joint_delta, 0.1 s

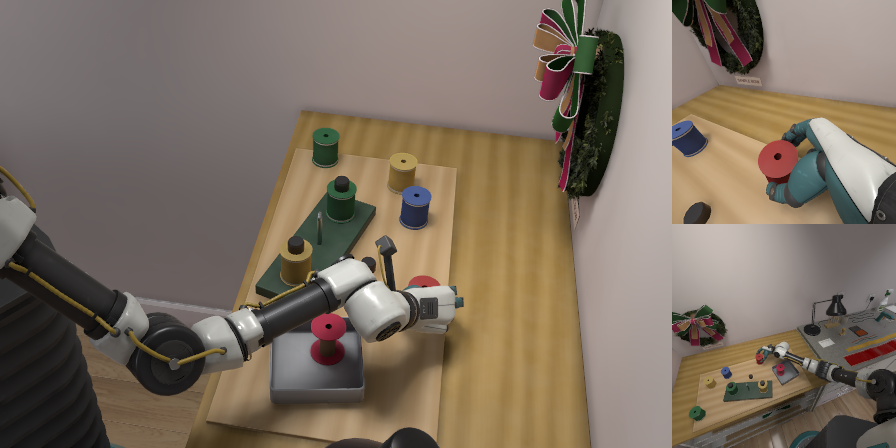R joints 22 34 66 47 -38 40, 602 -480 937, 50 50 -71, 71 -70 0, 51, tips 15 12 124, 23 78 125, 6 79 125, -10 40 61, -21 40 55. Torso joints 446. Base. Camera -198 -976 1945, 55 49 -67, 69 -73 3

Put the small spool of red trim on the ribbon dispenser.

R494508529491483524486t501517498i499491499m500491498r500500498l500500499 B500500500
